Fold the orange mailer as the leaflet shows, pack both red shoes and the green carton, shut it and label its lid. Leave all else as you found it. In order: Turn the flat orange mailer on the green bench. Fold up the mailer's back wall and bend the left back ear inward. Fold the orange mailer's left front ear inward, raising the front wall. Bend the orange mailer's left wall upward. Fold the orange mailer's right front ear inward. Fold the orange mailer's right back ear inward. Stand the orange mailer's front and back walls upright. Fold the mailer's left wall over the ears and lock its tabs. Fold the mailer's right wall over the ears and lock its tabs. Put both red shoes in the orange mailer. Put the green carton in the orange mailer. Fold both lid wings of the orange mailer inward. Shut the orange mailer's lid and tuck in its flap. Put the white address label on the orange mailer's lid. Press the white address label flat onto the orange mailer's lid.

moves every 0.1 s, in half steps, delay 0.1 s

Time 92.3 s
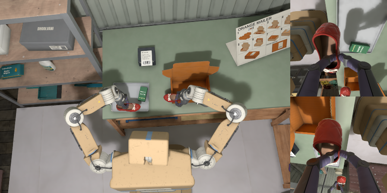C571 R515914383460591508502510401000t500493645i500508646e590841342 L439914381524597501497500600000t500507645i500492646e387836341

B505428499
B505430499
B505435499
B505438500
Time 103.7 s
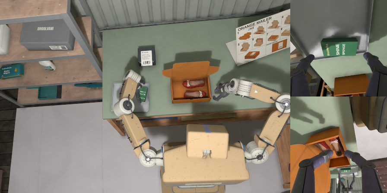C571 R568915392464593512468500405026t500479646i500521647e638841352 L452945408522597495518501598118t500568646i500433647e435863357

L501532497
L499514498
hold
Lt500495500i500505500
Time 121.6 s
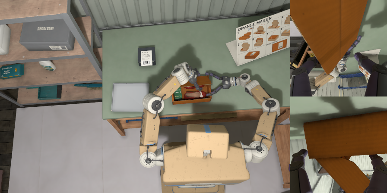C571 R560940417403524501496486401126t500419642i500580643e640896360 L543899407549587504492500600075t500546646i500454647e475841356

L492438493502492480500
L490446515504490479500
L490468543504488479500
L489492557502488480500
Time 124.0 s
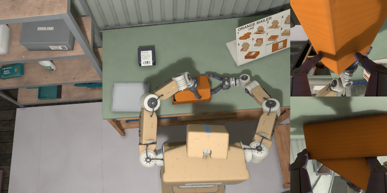C571 R560940417403524501496487401126t500424645i500567647e640896360 L544921402545589503494500600078t500546646i500451646e471849360

Rt500502501 L497522530
Ri500500499 L496510514i500505501
Ri500501500 Li500507501
Li500509501
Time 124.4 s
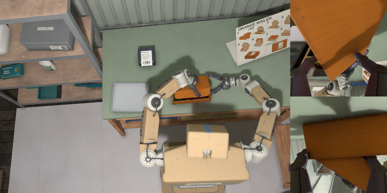C571 R560940417403524501496487401126t500423645i500567647e640896360 L543925407545589502494501600081t500546646i500448646e475853362

Li500510501
Li500510501
Li500510501
Li500510500
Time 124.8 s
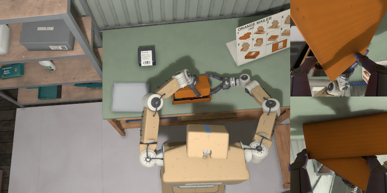C571 R560940417403524501496486401126t500423645i500567647e640896360 L543925407545589502494501600078t500546646i500451647e475853362

Li500510500
Li500510500
Li500510500
hold
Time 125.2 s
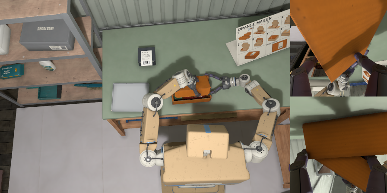C571 R560940417403524501496486401126t500423645i500568647e640896360 L543925407545589502494501600076t500546646i500454646e474853362

hold
hold
R501500497501498497500
R507498500501488486500
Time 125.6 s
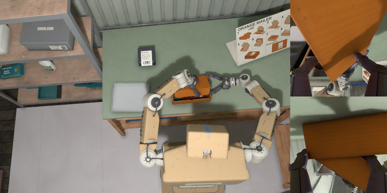C571 R560940417403524501496486401126t500423645i500568647e640896360 L543925407545589502494501600075t500546646i500455646e474853362

R514496504501478474500
R516494504501472467500t500505501i500504499
R516494504501472469500t500505500 L498504501t500501500i500505500
R511494503501480478500t500504500 L499514494510498501500t500497500i500508500
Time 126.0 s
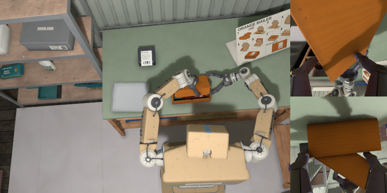C571 R563940417409540487509486401126t500426646i500569647e634890364 L543925407545589502494501600074t500546646i500455646e474853362

L500526484519498501500t500493499i500513499
Rt500502501 L500532479531500501500t500490500i500516499
L501536481533500501500t500493500i500512500
Rt500502501 L500528484516500500500t500499500i500502500
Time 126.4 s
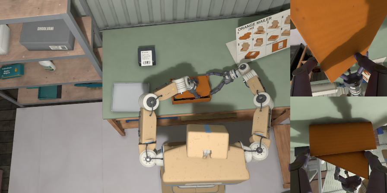C571 R564939418413546481514486402126t500428646i500571646e628887367 L544930404544588518494483598069t500545646i500459647e468853362

L500520488495500499500t500502500i500495500
L500516488480500498500t500504500i500493500
L499516487473500497500t500504501i500495500
L500518484471500498500t500511501i500489500
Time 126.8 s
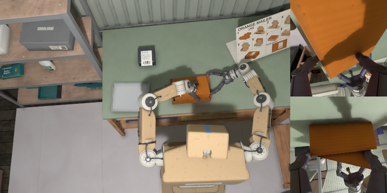C571 R564939418413546481514486402126t500429646i500571646e628887367 L544933402544589513494488599080t500549646i500453647e468854363

L498514480473500497500t500511500i500491500
L488498463481498495500t500509499
R505500497499502498500t500495499i500506499 L474478443488498491500t500505499e439486494
R536494498502506492500t500493498i500506498 L463474429493500488500e417482488
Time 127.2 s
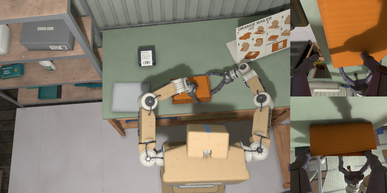C571 R564939418413547481513486402126t500428646i500573646e628887367 L542932394548588500493504600102t500562646i500444647e463856363

R566484498504510484500t500501500i500492500 L459484426496500489500t500497501
R563460498511514480500t500502501 L468502442495500491500t500495501
R540436493516514479500i500487501 L480518465
R519420489517516478500t500506501i500496501 L487530482
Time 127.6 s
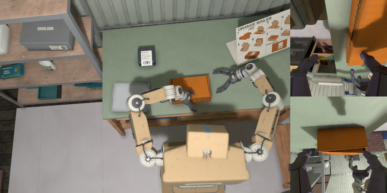C571 R576932418419558493503492400122t500427646i500564646e640871362 L536931383553585498493507600099t500559646i500444647e450856361

R504422486514516476500t500516503i500484504e532404460 L491534489
R493434483506518475500t500509500i500495500e518424467 L494526494t500498500
R485448483499520475500t500508499i500498499e503444477 L496506498t500495500i500505500
R482456485495524475500t500502499e490454487 L490466503498496497500t500489500i500511500
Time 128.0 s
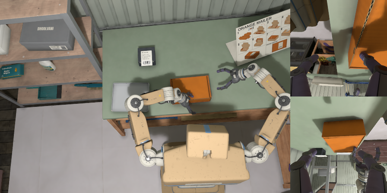C571 R576919416429570507488498401101t500439647i500556648e645855355 L534936382553585497494507600096t500557646i500444647e449858361

R479456484494524474500t500509501i500484500e481454491 L477432511493490492500t500489500i500511500
R478458483494524474500t500500499i500500499 L451440531482474481500t500492500i500511500
R478460485494524474500t500506500i500491501 L431472552472458468500t500495500i500512500
R477460488495524475500t500497499i500509499 L416496566465450460500t500496500i500512500
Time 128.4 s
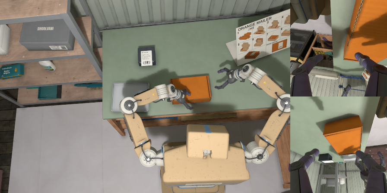C571 R573911413443581514473498404091t500444647i500551647e642847353 L528925386561579498482517597073t500546646i500456647e441856358

R480462486496524477500 L411502570463446457500t500494500i500512500
R488476488498516485500 L410506571460442456500t500493500i500512500
L410506571460442456500t500489500i500512500
R501502497499500498500 L412506572460444456500t500488500i500513500
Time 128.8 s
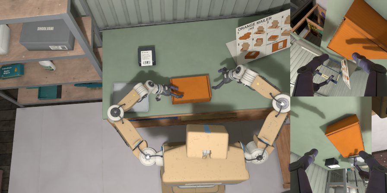C571 R570905412457588520460501409099t500442646i500557647e635838351 L510925401581558507458550576052t500539646i500471647e422871351

L416504570462444455500t500488500i500506500
L415504568463442457500t500487500i500506500e465556460
L417504567463444457500t500497499i500505498e474548464
L415504568462442455500t500491497i500518494
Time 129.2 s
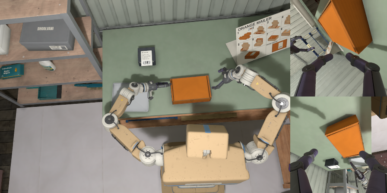C571 R570905412457588519460500408100t500442646i500558647e634838351 L493925417589536529455580539027t500523646i500480647e413884342

L418504566463444457500t500496499i500505499
L419502568463444457500t500489497i500510496
L419502568463444457500t500500502i500492503
L419502568461442458500
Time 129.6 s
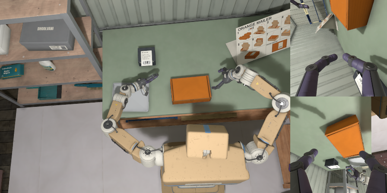C571 R570905412457588519460500408100t500442646i500558647e634838352 L473925433579520559479598496008t500515644i500491643e410896336

L424502565462444459500
L454500541478466474500
L485500514493486488500
hold
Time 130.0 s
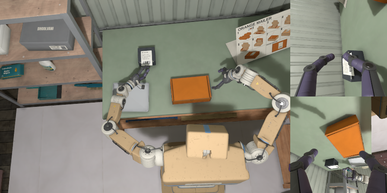C571 R570905412457588519460500408100t500442646i500558647e634838352 L462925443565517574502597476020t500519646i500483646e410899335

hold
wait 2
L503500498
L506500499
hold
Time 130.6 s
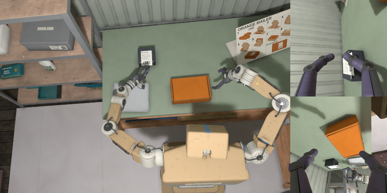C571 R570905412457588519460500408100t500442646i500558647e634838352 L462925443565516575503597476020t500519646i500483646e410899335

hold
hold
L492534502512488505500
L484566509523478507500
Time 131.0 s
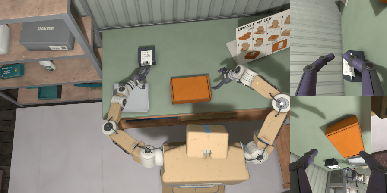C571 R570905412457588519460500408100t500442646i500558647e634838352 L462925443565516575503597476020t500519646i500483646e410899335

L487578517520480507500
L494566525
L499542533
L499520538
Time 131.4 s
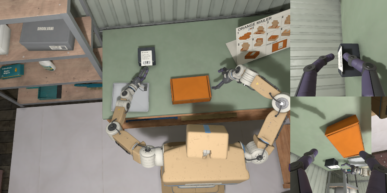C571 R570905412457588519460500408100t500442646i500558647e634838352 L460938447555510583501599488020t500519646i500483647e416909336

L501504541
L501500537t500494500i500505500
L500498523
L500500507t500494500i500505500
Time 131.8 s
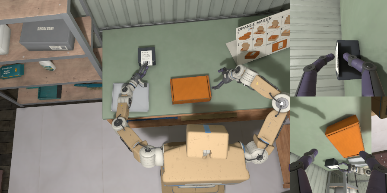C571 R570905412457588519460500408100t500442646i500558647e634838352 L459940456556510583501599488015t500516646i500484647e425911344

Lt500494500i500505500
Lt500494500i500505500
Lt500494500i500505500
L501498497t500495500i500505500
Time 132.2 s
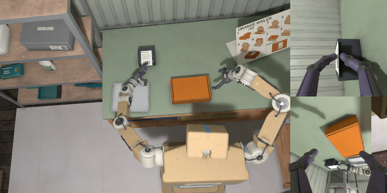C571 R570905412457588519460500408100t500442646i500558647e634838352 L459940456555510583501599488002t500508646i500490647e425911344

L501482497t500499500i500503500
L501464495t500492495i500512494
L501450495t500484491i500523487
R501500497 L502444492t500478486i500528482e471464494
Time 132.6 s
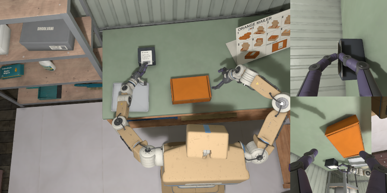C571 R570905412457588519460500408100t500442646i500558647e634838352 L459935456555510583501599488000t500506646i500494646e421908342

L500434496t500479488i500527483
L502432492i500527483
L509442467500504500500
L517458437497508499500
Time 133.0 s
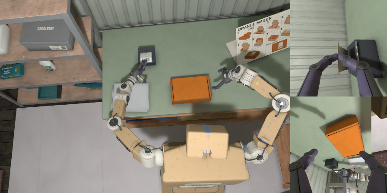C571 R570905412457588519460500408100t500442646i500558647e634838352 L460922454555510583501599488000t500505645i500494646e414900339

L522476411495510499500
L526486394495510499500
L528492386496512498500
L530494385496512498500
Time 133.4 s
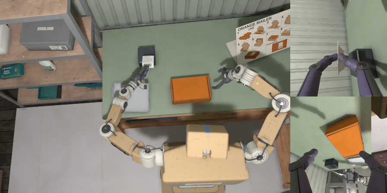C571 R570905412457588519460500408100t500442646i500558647e634838352 L464917436560512579500599484000t500505645i500494646e404896325

L530494390496512498500
L535492394496512498500
L543494408496512498500e480472458
L555494424496510498500e488480475
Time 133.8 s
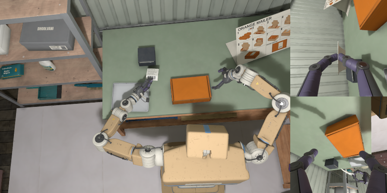C571 R570905412457588519460500408100t500442646i500558647e634838352 L471915414565514574501598481000t500505645i500494646e398891313

L569494444497508499500
L582496462497506499500
L595498484
L608498499500504500500
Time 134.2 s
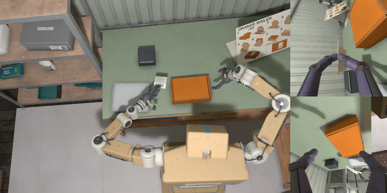C571 R570905412457588519460500408100t500442646i500558647e634838352 L486914404569515571501598479000t500505645i500494646e399893317

L615498507
L614498510
L615498511500498500500
L609498513e575534581
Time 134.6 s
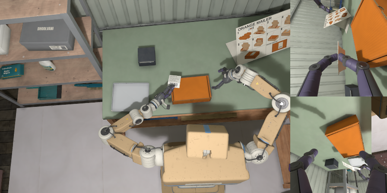C571 R570905412457588519460500408100t500442646i500558647e634838352 L509914406570515570500598479000t500505645i500494646e411903334

L571498507
L528500500
hold
hold
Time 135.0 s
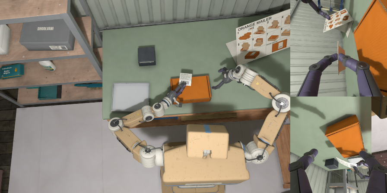C571 R570905412457588519460500408100t500442646i500558647e634838352 L521913407569515571500598479000t500505645i500494646e418906340

hold
hold
hold
L497500499
hold
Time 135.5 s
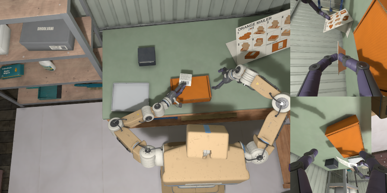C571 R570905412457588519460500408100t500442646i500558647e634838352 L521913407569515571500598479000t500505645i500494646e418906340

hold
hold
R490522492505490504500 L544510493488486503500
R479540484510478508500 L584516486474472506500
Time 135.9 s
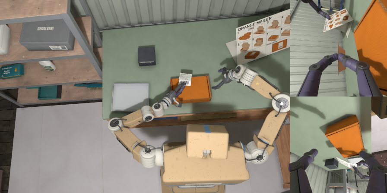C571 R569906411456588519462501407100t500442646i500558647e635839352 L523914407567517572501597476000t500505645i500494646e420906343

R479552480511472510500 L588524484472470507500
R475550477511472510500 L564530486478476506500
R472550477511474510500 L531540486480486502500e555506526
R474550478512472512500 L513544486482496501500e523506507
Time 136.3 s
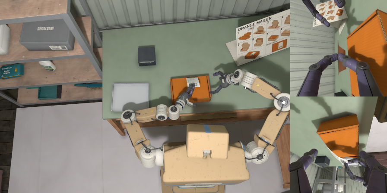C571 R564916407446583516480506402100t500442646i500558647e639846354 L537920405554532578503592460000t500505645i500494646e438909354

R475552480512472512500 L501544486484500500500e506508499
R475552480513472511500 L500540484483500498500
R475552480512472509500 L502538483481500499500
R477546481511476510500 L501534486479500500500
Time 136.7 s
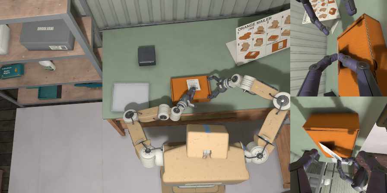C571 R558926403438578511500514401100t500442646i500558647e641854357 L537928402554541574503586449000t500505645i500494646e440911354

R486530487507486508500 L499534487479500500500
R496514493504494502500 L498534489481500499500
L499524494487500498500
L500510496
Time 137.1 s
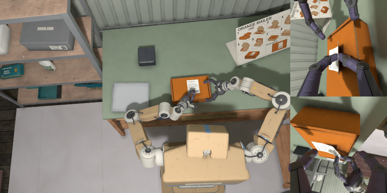C571 R556930402435575509506517402100t500442646i500558647e641857358 L537934400554550568504579439000t500505645i500494646e442912354

L500502496498500501500
hold
hold
R465514500
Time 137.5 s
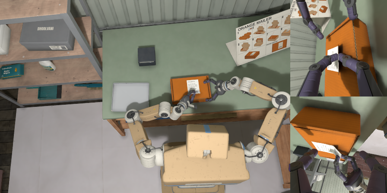C571 R556930402435575509506517402100t500442646i500558647e641857358 L537934400554550568504579439000t500505645i500494646e442911354

R436528501e448514530 L499502498
R427536501e440518533
R444534503e450518525
R469536502
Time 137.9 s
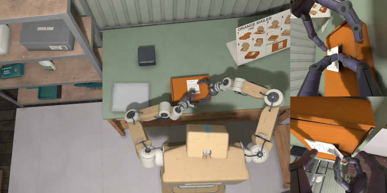C571 R544936403435576508506516402100t500442646i500558647e630860364 L537934400554550568504579438000t500505645i500494646e442911354

R488532503 Lt500485492i500521489
R498524501 L499494503t500495498i500508497
L500488507t500501500i500499500
R502512499497500499500 L499484510t500503500i500497500
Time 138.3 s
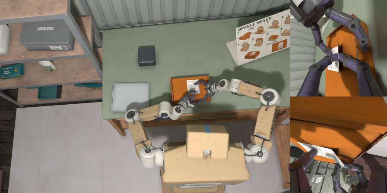C571 R542940403434575510506518402101t500441646i500558647e629863365 L537933400554550568504579439000t500506646i500493646e443910355

L499482510t500500499i500500499
L499484510t500501500i500498500
Rt500501500 L500486507t500510500i500491500
L496490498t500521500i500477501
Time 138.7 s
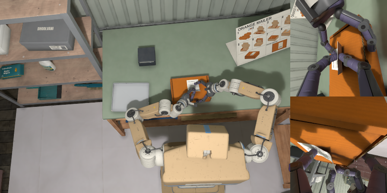C571 R542940403434575510506519402101t500441646i500558647e629863365 L537930403554550568504579438003t500510646i500490646e444908357

L493494483t500525499i500481501
L491498477t500522498
L490498471e490490503
L493500472t500506499
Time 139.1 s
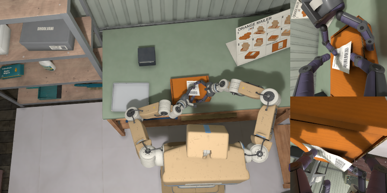C571 R542940403434575510506519402101t500441646i500558646e629863365 L536928400554550568504579439047t500535645i500472647e443907357

L492500475t500501500
L495502484t500498501
R502508496t500504501 Lt500493502
L501502497t500492502
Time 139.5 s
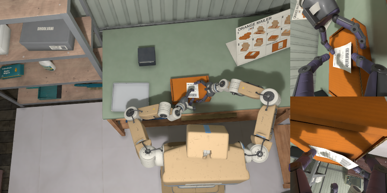C571 R542940404434575510506519402103t500439645i500558646e629863365 L534928396554550568504579439048t500536645i500471647e442906357

Rt500505501 Lt500494501
hold
Rt500506501
L500504500500502500500
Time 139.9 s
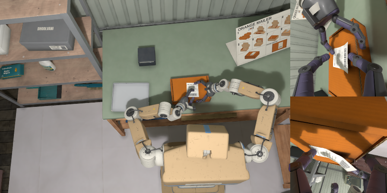C571 R542940404434575510506519402103t500439646i500558646e629863365 L534928396554550568504579439043t500530646i500471647e443905357

Rt500507501 L499506503500506500500
L497508506500510500500t500494500i500505500
L498510508500512500500
Rt500507501i500499500 L498512508502512499500t500494500i500506500
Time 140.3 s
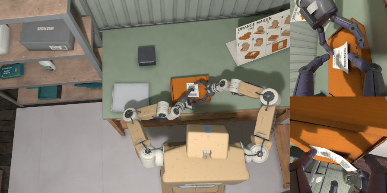C571 R542940404434575510506519402103t500440646i500559646e629863365 L534930397557551564500579438035t500526646i500474647e439908355

Rt500508502 L499508503502508499500t500494500i500506500
L498508497t500494500i500506500
Rt500508502 L499506494t500494500i500506500
Rt500508501 L499508494t500494500i500506500
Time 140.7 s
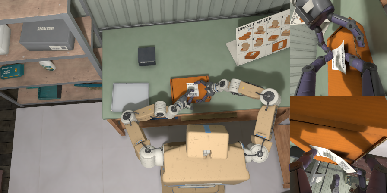C571 R542940404434575510506519402102t500440646i500559646e629863365 L534931397560550563498579439021t500519646i500481647e437910352

Ri500498501 L501506495t500494500i500506500
Rt500509501 L501508495t500494500i500506500
L500506493t500494500i500506500
L499508494t500494500i500506500
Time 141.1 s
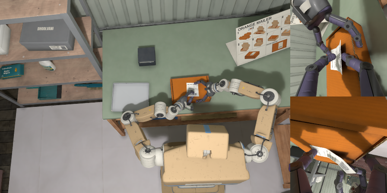C571 R542940404434575510506519402102t500441646i500559647e629863365 L534932397560550563498579439007t500511646i500488647e437911352

L500506496t500494500i500506500
Ri500497500 L501506495t500495500i500506500
L500506493t500497499i500505498
Rt500509501 L500508493t500490494i500517491
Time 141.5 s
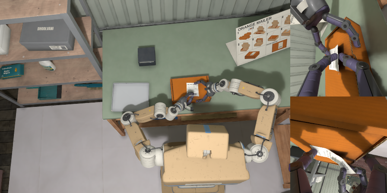C571 R542940404434575510506519402102t500441646i500559647e629863365 L534933396560550563498579439000t500507647i500492648e436912351

L500508493t500482489i500527483
Ri500497500 L500506493t500479487i500530481
Rt500509500
Lt500480489
